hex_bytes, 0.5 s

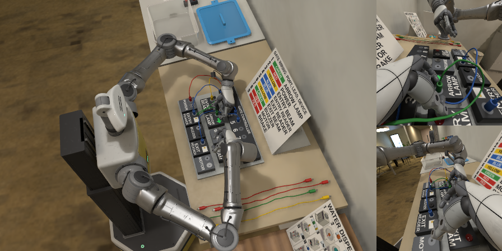R -68 1445 855, -70 71 12, 17 0 99, 18, tips 16 26 123, 18 75 124, 7 47 80, -11 43 71. L -49 1531 1075, -58 75 -33, -46 3 89, 21, tips 15 -23 122, 17 -75 123, 7 -47 82, -11 -44 75. Base. Camera 2399, -10 83 55, 99 13 0

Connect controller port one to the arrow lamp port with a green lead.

A4B7E04727D353279CD2D8008008008008008008008008008008008009577B43487F87F5812D0F80E7B58028008008007F77F27EF7F78027DB800800800
